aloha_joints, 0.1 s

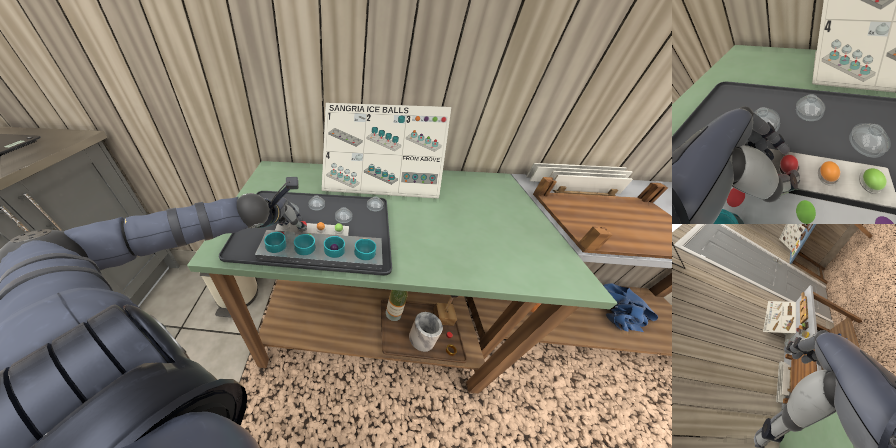R joints 54 73 12 137 60 -95 148, 421 -355 496, 89 45 7, 45 -85 -29, 96, tips 15 -12 123, 21 106 124, 4 106 125, -13 107 122, -28 104 102. L joints -5 78 -7 114 33 -53 110, 531 450 36, 47 -32 -82, -56 -83 0, 13, tips 15 -27 124, 15 -66 126, 6 -44 74, -10 -40 66, -21 -39 59. Torso joints 595. Base. Head 34 41. Camera 120 48 515, 63 42 -65, 56 -83 0
[-0.085, 1.370, -0.123, 1.998, 0.579, -0.921, 1.913, 0.13, 0.015, -0.027, 0.124, 0.015, -0.066, 0.126, 0.006, -0.044, 0.074, -0.010, -0.040, 0.066, -0.021, -0.039, 0.059, 0.944, 1.274, 0.204, 2.397, 1.044, -1.651, 2.588, 1.00, 0.015, -0.012, 0.123, 0.021, 0.106, 0.124, 0.004, 0.106, 0.125, -0.013, 0.107, 0.122, -0.028, 0.104, 0.102, 0.595, 0.000, 0.000, 0.000, 0.595, 0.710]

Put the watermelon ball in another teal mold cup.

[-0.075, 1.361, -0.129, 1.995, 0.574, -0.925, 1.908, 0.07, 0.015, -0.030, 0.124, 0.016, -0.060, 0.126, 0.006, -0.044, 0.073, -0.010, -0.040, 0.065, -0.021, -0.039, 0.059, 0.945, 1.275, 0.203, 2.398, 1.045, -1.651, 2.589, 1.00, 0.015, -0.012, 0.123, 0.021, 0.106, 0.124, 0.004, 0.106, 0.125, -0.013, 0.107, 0.122, -0.028, 0.104, 0.102, 0.595, 0.000, 0.000, 0.000, 0.594, 0.710]
